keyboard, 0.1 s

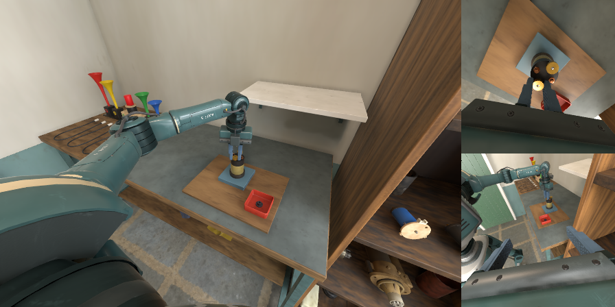R 385 180 82, -67 43 60, 64 -7 76, 110. L 18 398 525, 0 100 0, 99 1 -10, 21. Base. Head 34 36. Camera 536, 0 59 81, 100 0 0

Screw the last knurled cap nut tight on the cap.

L> e12 x20
